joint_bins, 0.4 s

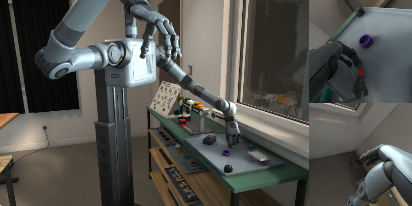R joints -1 81 41 103 -102 95 -165, 456 -441 520, 0 0 -100, 98 -18 0, 96, tips 17 -13 122, 29 106 123, 6 107 125, -18 107 121. L joints 23 45 -45 86 72 -44 -38, 549 195 15, 0 0 -100, -51 86 0, 3, tips 17 -31 107, 25 -57 109, 6 -45 65, -13 -42 58. Torso joints 803. Base. Camera 759 -990 515, -49 85 -21, 87 50 -2

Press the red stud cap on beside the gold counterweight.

128 128 128 128 128 128 128 255 128 128 128 128 128 128 128 128 128 128 128 128 128 124 127 120 130 131 122 0 128 128 128 128 128 128 128 128 128 128 128 128 128 128 128 128
